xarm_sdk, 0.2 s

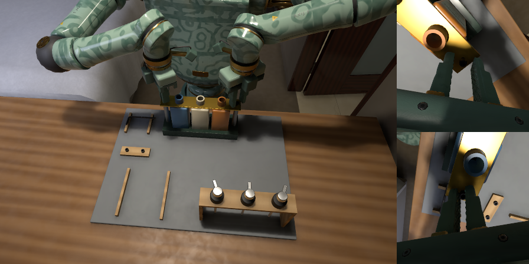R 369 -70 153, 1 -1 -100, 81 58 1, 9. L 352 140 154, 0 0 -100, -62 78 0, 24. Base. Camera 853 120 695, -57 -11 -82, -17 99 -1
right.set_servo_cartesian([368.6, -69.8, 152.7, 179.5, 0.7, 125.8])
right.set_gripper_position(67)
left.set_servo_cartesian([351.7, 139.8, 153.9, -179.9, 0.0, -141.3])
left.set_gripper_position(184)
base.move(0.0, 0.0, 0.0)

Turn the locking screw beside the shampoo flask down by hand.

right.set_servo_cartesian([369.1, -69.8, 153.3, 179.5, 0.6, 125.9])
right.set_gripper_position(0)
left.set_servo_cartesian([351.9, 139.9, 153.7, -179.9, 0.0, -141.4])
base.move(-0.1, 0.0, 0.0)
